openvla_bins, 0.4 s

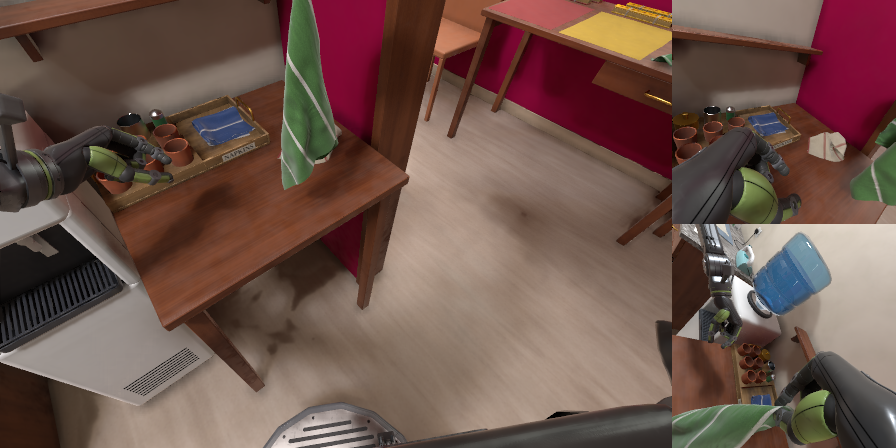R -46 -293 365, -17 39 90, -98 -15 -13, 0, tips 14 41 123, 17 52 125, 7 45 63, -11 43 56, -22 42 51. L -267 -87 486, 69 18 70, 34 77 -53, 12, tips 15 -28 125, 15 -67 125, 6 -43 74, -10 -40 66, -22 -39 60. Base. Head -8 52. Camera 536, 0 -61 -79

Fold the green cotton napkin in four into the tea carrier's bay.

127 130 128 149 113 84 0 128 128 128 128 128 128 128 128 128 128 128 128 128 128 128 130 125 128 129 136 117 37 128 128 128 128 128 128 128 128 128 128 128 128 128 128 128 128 128 128 128 128
